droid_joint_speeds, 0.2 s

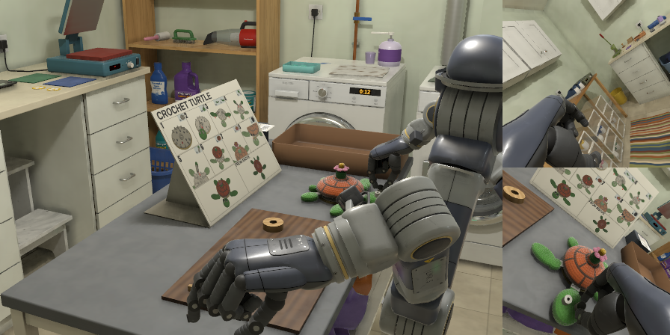R joints 47 -3 -41 124 9 -83 -14, 414 -192 52, 6 1 -100, 98 17 6, 3, tips 15 33 124, 16 58 125, 7 45 63, -10 42 56, -22 41 51. L joints 93 36 9 102 47 -90 -38, 179 679 225, 36 34 -87, -64 -59 -50, 27, tips 15 -18 124, 15 -76 125, 7 -44 74, -10 -40 66, -21 -39 60. Torso joints 553. Base. Camera -176 1064 597, 59 -73 -35, -78 -63 0

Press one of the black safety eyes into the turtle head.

[0.00, 0.00, 0.00, 0.00, 0.00, 0.00, 0.00, 0.93, -0.001, -0.020, 0.003, -0.001, 0.024, 0.002, 0.000, 0.000, 0.000, 0.001, -0.005, 0.002, -0.002, -0.006, 0.005, 0.00, 0.00, 0.00, 0.00, 0.00, 0.00, 0.00, 0.72, 0.000, 0.000, 0.000, 0.000, 0.000, 0.000, 0.000, 0.000, 0.000, 0.000, 0.000, 0.000, 0.000, 0.000, 0.000, 0.000, 0.000, 0.000, 0.00]
